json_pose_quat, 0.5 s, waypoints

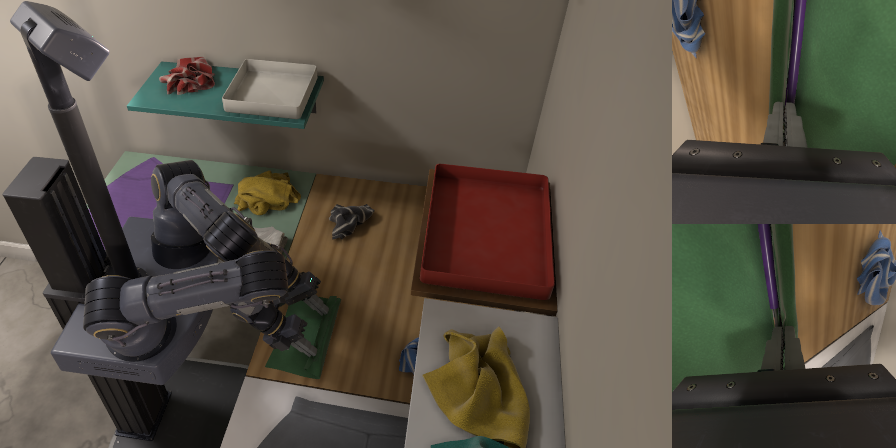R 435 -19 777, 67 0 -74, 74 -4 67, 2. L 441 119 776, 66 -7 -74, -74 5 -67, 2. Base. Camera 681 -927 2154, -13 70 -70, 99 16 -2
{"right": {"position": [0.435, -0.019, 0.777], "rotation": [0.249, 0.673, 0.646, 0.259], "gripper": 0.002}, "left": {"position": [0.441, 0.119, 0.776], "rotation": [0.234, -0.634, 0.685, -0.271], "gripper": 0.002}, "base": [0.000, 0.000, 0.000]}

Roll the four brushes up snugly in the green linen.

{"right": {"position": [0.434, -0.020, 0.777], "rotation": [0.248, 0.673, 0.647, 0.259], "gripper": 0.009}, "left": {"position": [0.441, 0.120, 0.776], "gripper": 0.004}}
